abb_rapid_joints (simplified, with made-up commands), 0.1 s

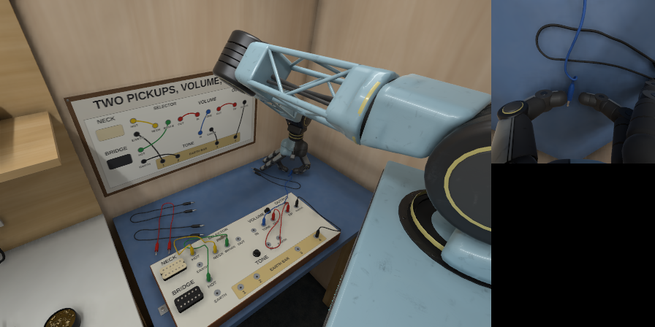R joints 17 88 -53 84 -96 -54 64, 515 -554 8, 1 1 -100, 96 30 1, 18, tips 0 -22 157, 30 123 158, 0 19 160, -30 125 157. Torso joints 778. Base. Camera 182 341 724, 44 -68 -59, -84 -55 2
MoveAbsJ [17.2,88.5,-53.0,84.1,-96.0,-53.8,63.9], v10, fine, tool0;
g_MoveTo 18.3;
Set_thumb [0.0,-22.3,157.5];
Set_index [30.3,123.4,158.2];
Set_middle [0.0,19.3,160.0];
Set_ring [-30.3,124.9,156.7];
Set_torso [777.8];
Set_base [0.0,0.0,0.0];

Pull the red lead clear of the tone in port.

MoveAbsJ [17.0,87.6,-53.5,84.7,-96.5,-54.3,63.9], v50, fine, tool0;
Set_thumb [0.0,-22.2,157.5];
Set_index [30.3,125.2,156.3];
Set_middle [0.0,19.4,160.0];
Set_ring [-30.3,125.2,156.9];
